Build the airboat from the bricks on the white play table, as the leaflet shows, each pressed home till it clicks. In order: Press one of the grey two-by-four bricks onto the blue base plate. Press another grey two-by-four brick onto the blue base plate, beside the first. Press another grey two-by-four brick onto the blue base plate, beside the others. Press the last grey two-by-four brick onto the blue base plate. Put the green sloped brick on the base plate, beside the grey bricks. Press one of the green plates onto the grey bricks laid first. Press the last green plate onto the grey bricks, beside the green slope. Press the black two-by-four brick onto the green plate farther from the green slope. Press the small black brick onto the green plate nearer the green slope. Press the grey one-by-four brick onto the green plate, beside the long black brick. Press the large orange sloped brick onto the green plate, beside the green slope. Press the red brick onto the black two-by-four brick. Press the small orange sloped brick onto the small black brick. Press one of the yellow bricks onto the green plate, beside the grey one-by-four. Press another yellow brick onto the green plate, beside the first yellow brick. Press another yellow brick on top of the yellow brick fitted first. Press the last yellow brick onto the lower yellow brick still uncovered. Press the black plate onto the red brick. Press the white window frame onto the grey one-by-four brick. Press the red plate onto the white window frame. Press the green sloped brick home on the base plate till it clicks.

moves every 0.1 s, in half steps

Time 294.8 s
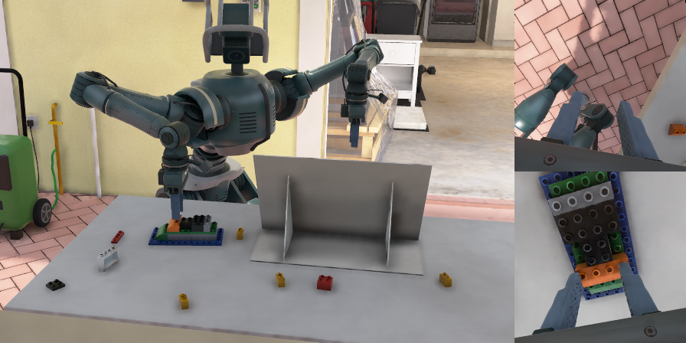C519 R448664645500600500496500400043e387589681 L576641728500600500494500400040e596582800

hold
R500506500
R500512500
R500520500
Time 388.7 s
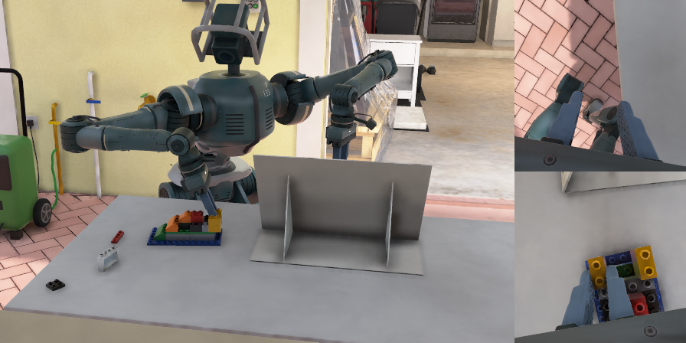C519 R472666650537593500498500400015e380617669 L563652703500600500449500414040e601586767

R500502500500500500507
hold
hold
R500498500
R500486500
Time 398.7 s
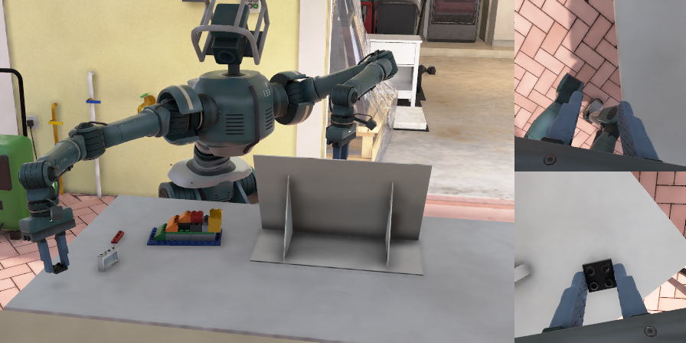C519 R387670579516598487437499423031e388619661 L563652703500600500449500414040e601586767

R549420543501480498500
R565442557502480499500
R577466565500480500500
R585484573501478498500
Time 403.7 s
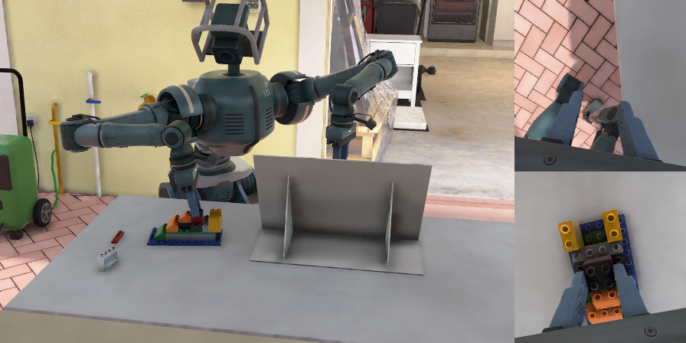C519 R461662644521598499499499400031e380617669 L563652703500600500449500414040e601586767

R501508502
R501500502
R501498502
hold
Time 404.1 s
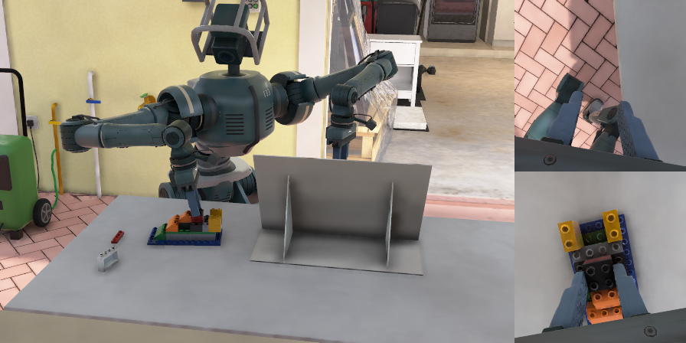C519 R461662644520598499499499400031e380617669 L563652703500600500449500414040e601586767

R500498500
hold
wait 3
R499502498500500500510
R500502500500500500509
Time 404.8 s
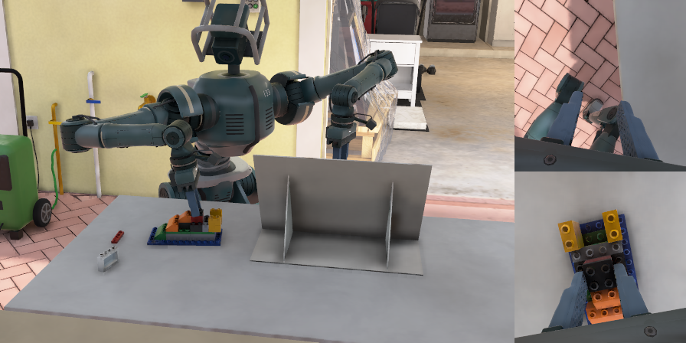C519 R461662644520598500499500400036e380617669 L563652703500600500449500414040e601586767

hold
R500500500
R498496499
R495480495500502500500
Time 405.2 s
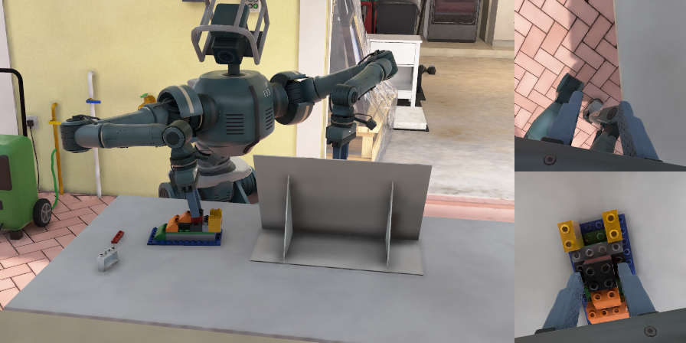C519 R461662644520598500500500400040e380617669 L563652703500600500449500414040e601586767

R484464488501504502500
R458464468502510506500
R434476447502514508537
R421488436504516507500
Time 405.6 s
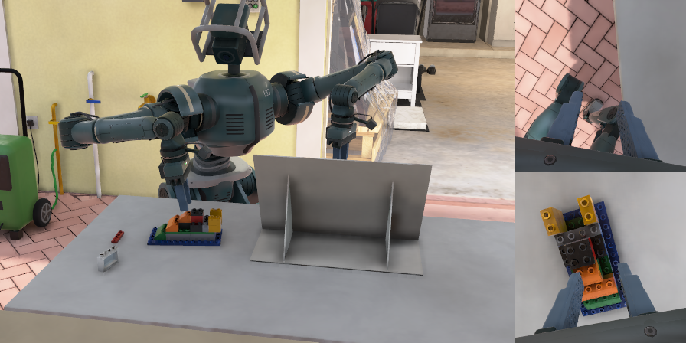C519 R455656639517599499494500400040e378615671 L563652703500600500449500414040e601586767

R418496433504518509500
R416498433503518510500
R416500433501518510500
R416502433501518510500
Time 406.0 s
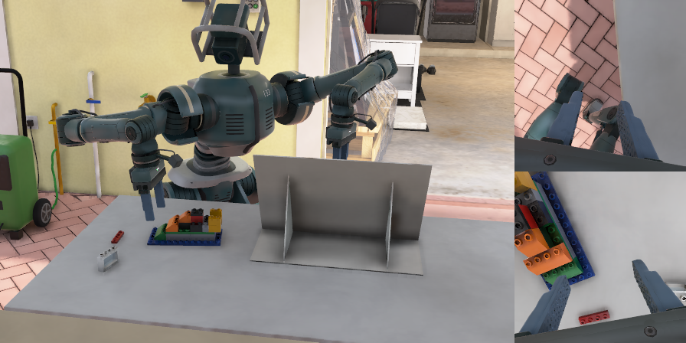C519 R435655623511599500480502402076e376614673 L563652703500600500449500414040e601586767

R416504433501518510500
R421512434501516510500
R421522436501518510500
R434536447500516508500
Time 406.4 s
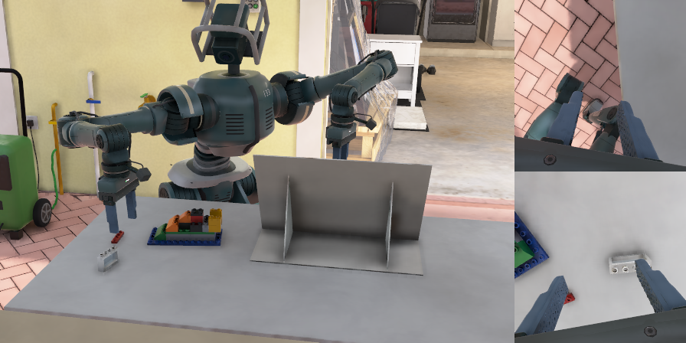C519 R418657609504600500467502406077e378615672 L563652703500600500449500414040e601586767

R451544461500514508500
R474544478500510506500
R489536490499506504500
R497520497
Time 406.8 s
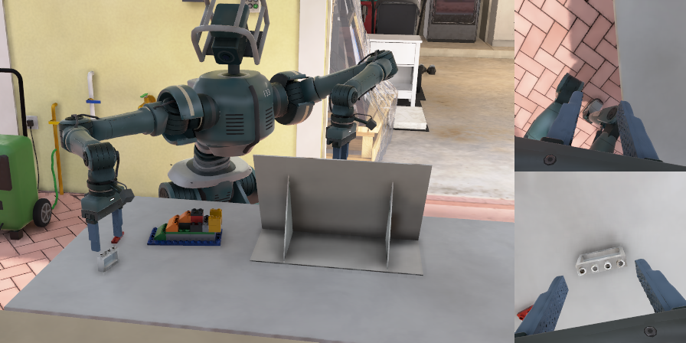C519 R410666603500600501460501409077e379616670 L563652703500600500449500414040e601586767

hold
hold
hold
R501526498
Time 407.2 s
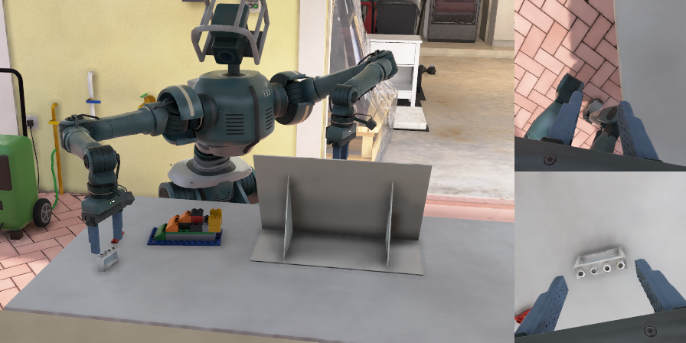C519 R410667603500600500459500409077e379616670 L563652703500600500449500414040e601586767

R501548498
R500546500
R500526500
R500510500
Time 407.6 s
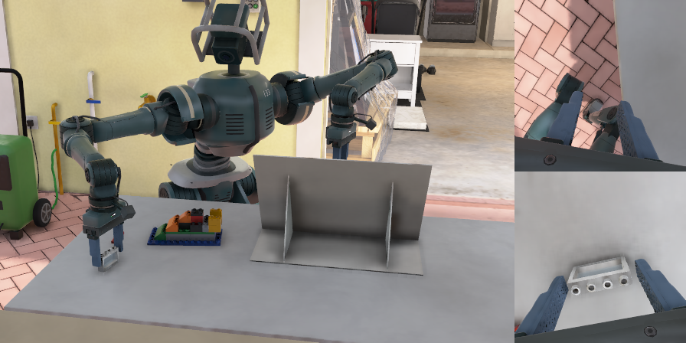C519 R411675603500600500459500409077e379617670 L563652703500600500449500414040e601586767

hold
hold
R500500500500500500460
R500500500500500500460
R500500500500500500460
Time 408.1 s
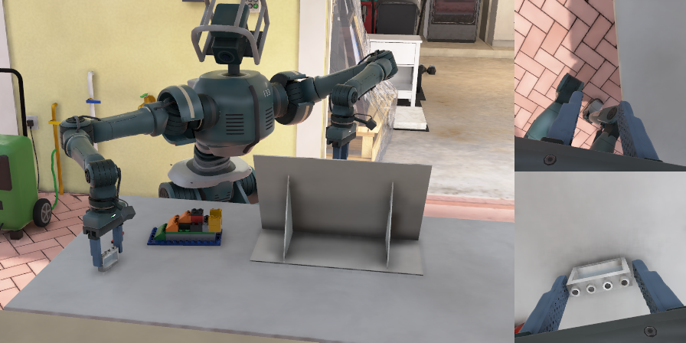C519 R411675603500600500459500409071e379617670 L563652703500600500449500414040e601586767

R500500500500500500460
R500500500500500500490
R500500500500500500490
R501496502500500500490
R501474502500496500500
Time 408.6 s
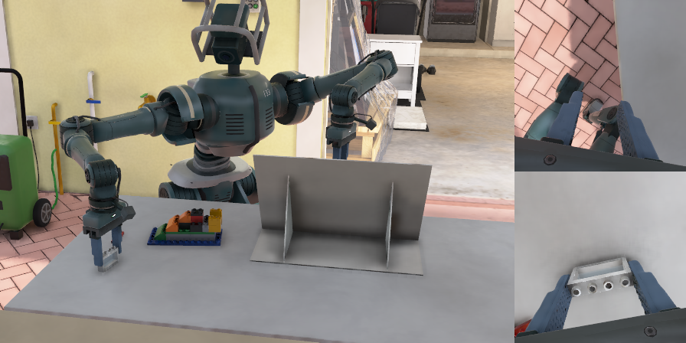C519 R411675603500600500459500409063e379617670 L563652703500600500449500414040e601586767

R505448503500492500500
R515424509500490500500
R525412516500488500500
R543416530500486500500
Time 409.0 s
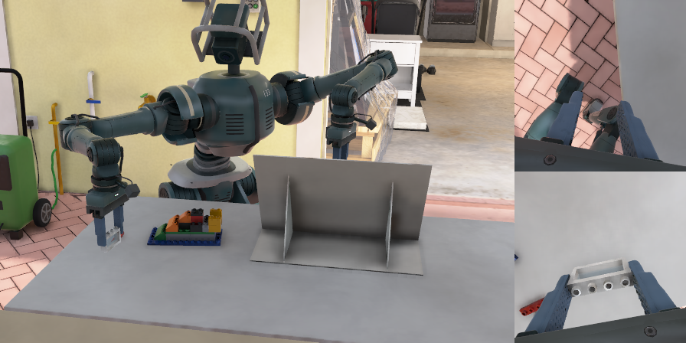C519 R413663604500600500465500406063e379616670 L563652703500600500449500414040e601586767

R559430542500486500500
R574454555500484500500
R584476561502484499500
R587492562502486499500
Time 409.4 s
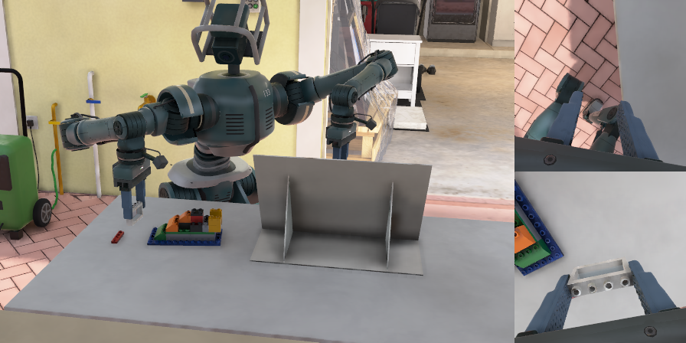C519 R428649616499600499477499403063e380616668 L563652703500600500449500414040e601586767

R589500563502486499500
R589502563502486499500e523502477 Le500500500
R587500562502486499500e528502472
R587500564501484498500
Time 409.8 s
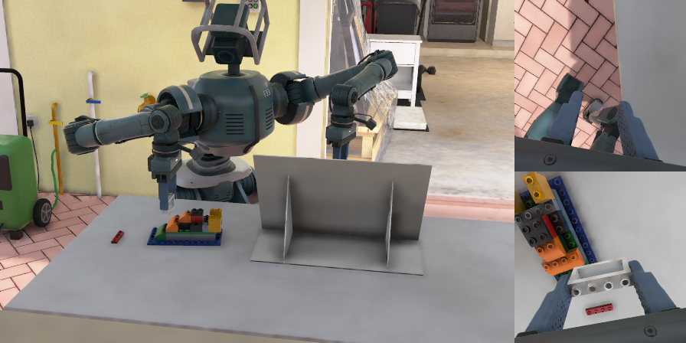C519 R447649629499600500487499401063e385617663 L563652703500600500449500414040e601586767

R585504562502486499500
R577508556500488500500
R566512547499488498500
R548518535501490498500
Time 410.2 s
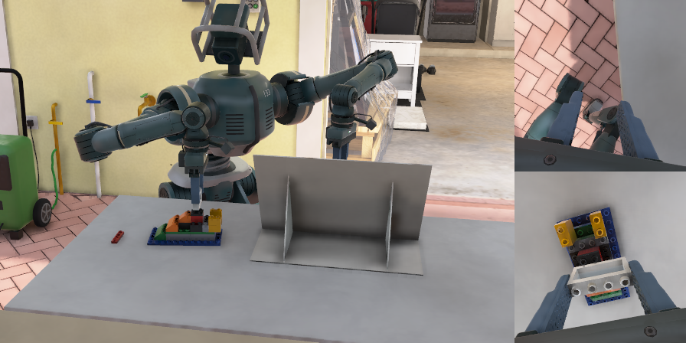C519 R463651641499600499497499400063e394620656 L563652703500600500449500414040e601586767

R528518521502494499500
R513512509
hold
hold
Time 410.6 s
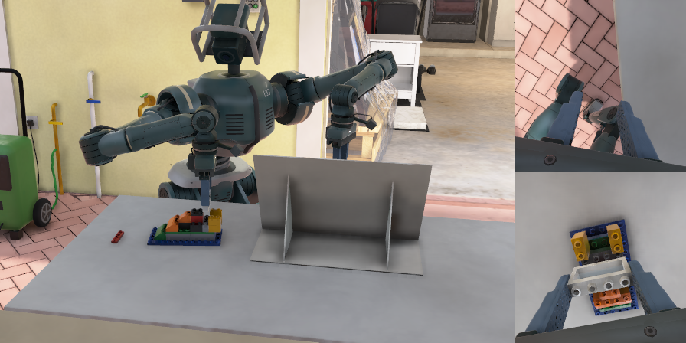C519 R467653644500600500500500400063e397621654 L563652703500600500449500414040e601586767

hold
R499508498
R501518498
R501518498
R502512499
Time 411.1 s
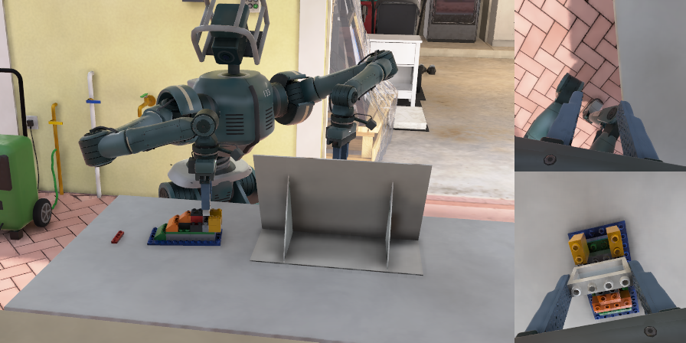C519 R467656644500600500500500400063e397622654 L563652703500600500449500414040e601586767

R498508501
R496504499
R498504499
R500506500
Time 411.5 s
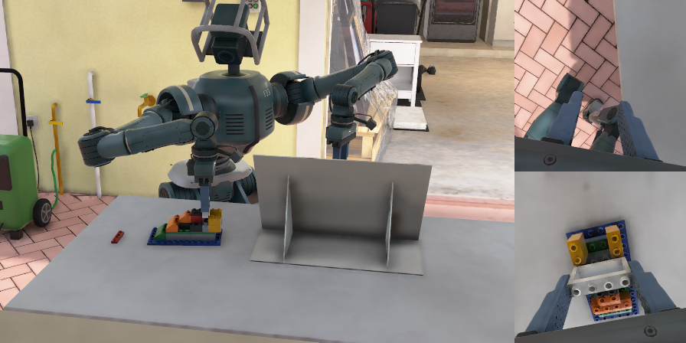C519 R467657643500600500500500400063e396622655 L563652703500600500449500414040e601586767

R500508500501500502500
R500510500
R500508500
hold
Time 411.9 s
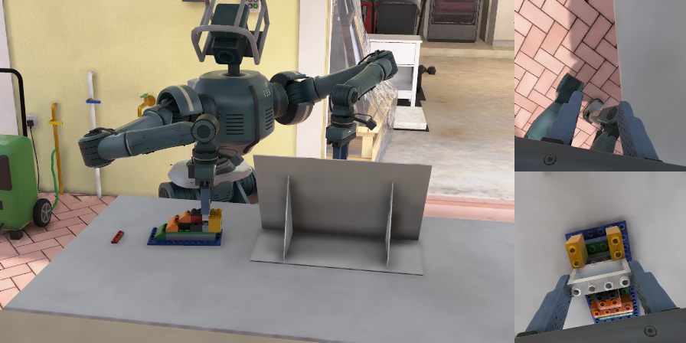C519 R467659644499600500500500400063e396622655 L563652703500600500449500414040e601586767

hold
hold
R500504500
R500508500
R500510500
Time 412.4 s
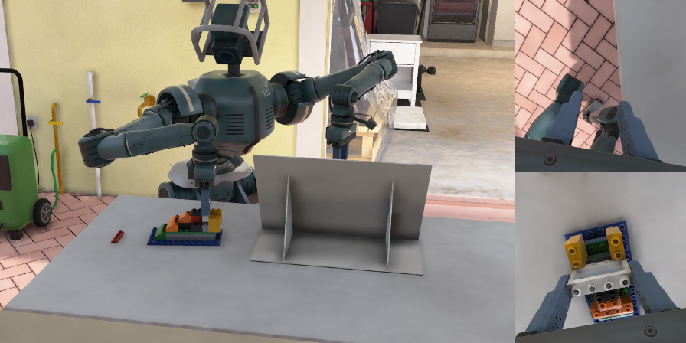C519 R467660644499600500500500400063e396623655 L563652703500600500449500414040e601586767

R500510500
R500510500
R500510500
R500510500
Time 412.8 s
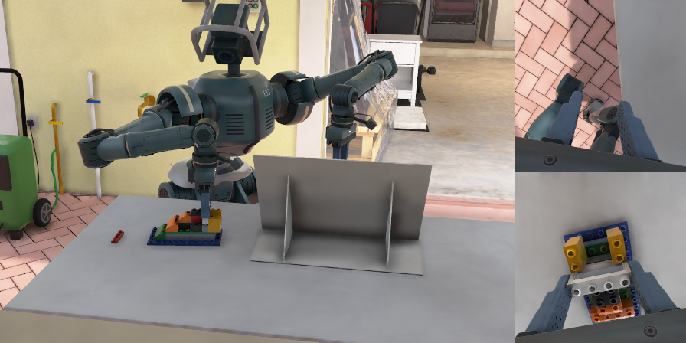C519 R467662643499600500500500400063e396623655 L563652703500600500449500414040e601586767

R500516500
R500520500
R500520500
R500510500
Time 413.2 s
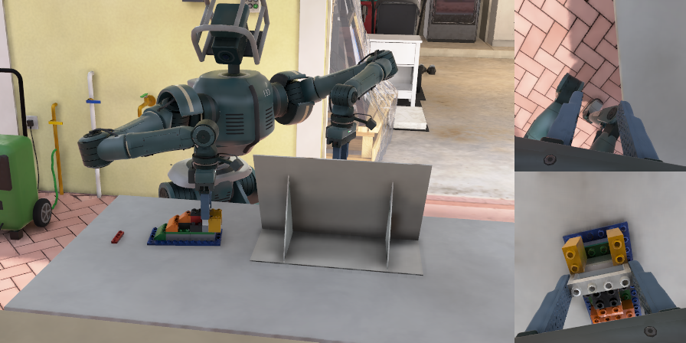C519 R467663643499600500500500400063e395623655 L563652703500600500449500414040e601586767

R500500500
R501498502
hold
hold
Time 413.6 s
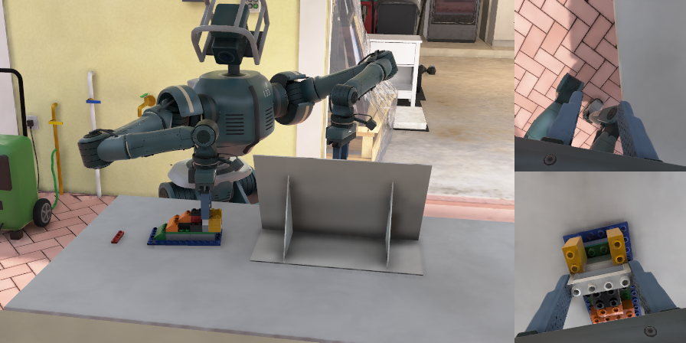C519 R467662644499600500500500400063e396623655 L563652703500600500449500414040e601586767

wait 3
R499500498
R499502498500500500510
R500502500500500500509
hold
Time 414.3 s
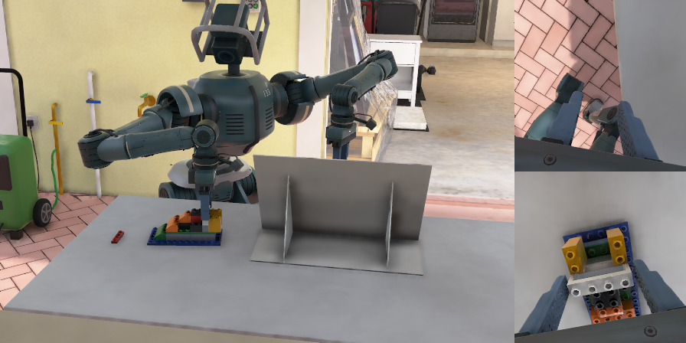C519 R467663644499600500500500400072e396623655 L563652703500600500449500414040e601586767

hold
R500496500
R500476500
R496456499500496500500
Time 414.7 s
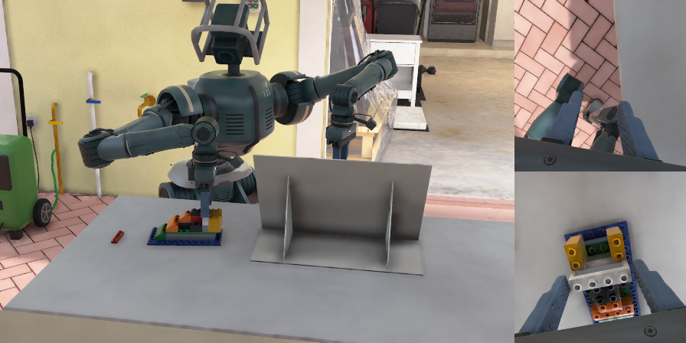C519 R467661644499600500500500400072e396623655 L563652703500600500449500414040e601586767

R477454500499484498500
R456462499499470498500
R442476499500464500500
R435486498500462500460
